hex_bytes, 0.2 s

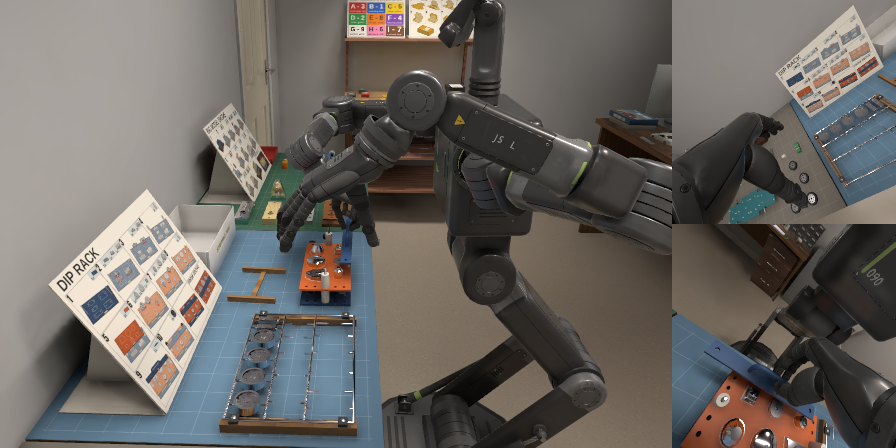R 31 551 1203, 1 100 0, 100 0 -3, 6, tips 15 37 125, 24 57 125, 6 57 126, -10 41 56, -22 42 51. L -7 317 648, 0 100 0, 100 0 -4, 96, tips 15 12 123, 21 -106 124, 4 -106 125, -13 -107 122, -28 -104 102. Base. Camera 687, 0 42 91, 100 0 0

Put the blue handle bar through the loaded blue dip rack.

6E06EE787800800800FFF8008008008008008008008008008008008008008008008078037FD800800800000800800800800800800800800800800800800800800800800800800
